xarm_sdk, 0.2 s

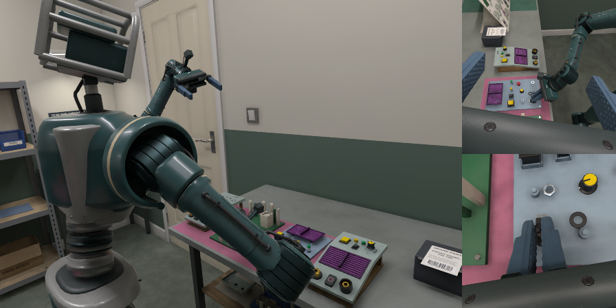R 422 -156 32, 67 10 -73, 14 -99 0, 8. L 423 65 541, -7 -90 -43, -97 17 -19, 110. Base. Camera -222 -725 547, 67 71 -22, 71 -70 -7
right.set_servo_cartesian([421.7, -156.3, 31.9, 180.0, -43.0, 8.2])
right.set_gripper_position(59)
left.set_servo_cartesian([423.5, 65.3, 540.7, -155.9, -62.1, -121.5])
left.set_gripper_position(850)
base.move(0.0, 0.0, 0.0)

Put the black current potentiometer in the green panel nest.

right.set_servo_cartesian([422.2, -156.3, 60.4, 180.0, -42.9, 8.2])
right.set_gripper_position(0)
base.move(-0.1, 0.0, 0.0)
